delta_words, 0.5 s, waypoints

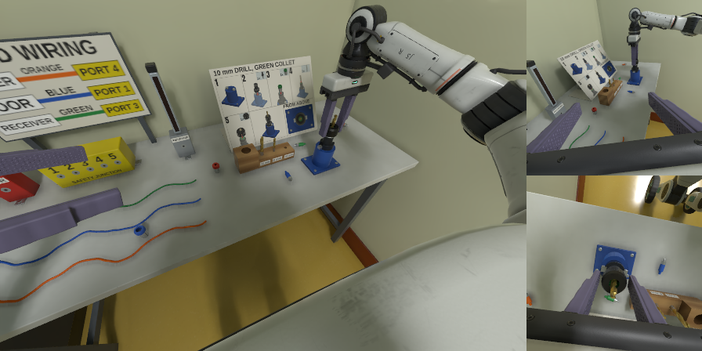R 219 321 490, 0 100 0, -90 0 -44, 54. L -242 181 165, 60 35 72, 77 -3 -63, 128. Camera 470, 0 74 67, 100 0 0

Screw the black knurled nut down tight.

R down 1 close 21
